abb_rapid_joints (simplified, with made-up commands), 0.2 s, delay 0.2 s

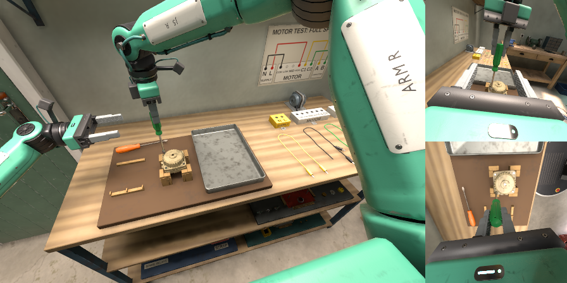R joints 130 1 -129 79 -40 69 135, 613 35 273, 1 1 -100, -99 -15 -1, 21. L joints 52 48 -47 93 148 -58 104, 618 152 258, 0 -100 2, -100 0 0, 75. Torso joints 586. Base. Camera 136 -20 583, 71 -19 -68, -26 -97 0
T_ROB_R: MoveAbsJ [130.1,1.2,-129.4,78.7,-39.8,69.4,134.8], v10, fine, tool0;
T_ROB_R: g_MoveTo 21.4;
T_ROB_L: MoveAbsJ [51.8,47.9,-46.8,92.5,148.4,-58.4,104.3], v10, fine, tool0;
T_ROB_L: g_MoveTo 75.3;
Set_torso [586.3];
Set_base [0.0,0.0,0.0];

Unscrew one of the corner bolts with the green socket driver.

T_ROB_R: MoveAbsJ [126.8,2.9,-125.6,78.7,-45.1,70.9,116.5], v80, fine, tool0;
T_ROB_R: g_MoveTo 0.0;
T_ROB_L: MoveAbsJ [51.9,47.8,-46.9,92.4,148.4,-58.5,104.3], v10, fine, tool0;
Set_base [0.0,0.1,0.0];
